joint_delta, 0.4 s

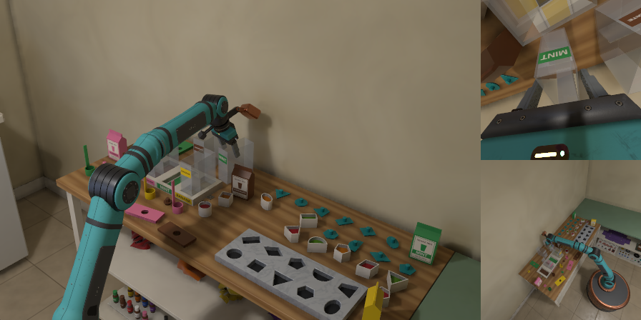R joints -31 26 63 -8 71 23, 875 447 135, 34 6 -94, -15 99 0, 73. Base. Camera 2 -1083 1103, 45 74 -50, 86 -51 2

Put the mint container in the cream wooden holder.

R500500508500494501495
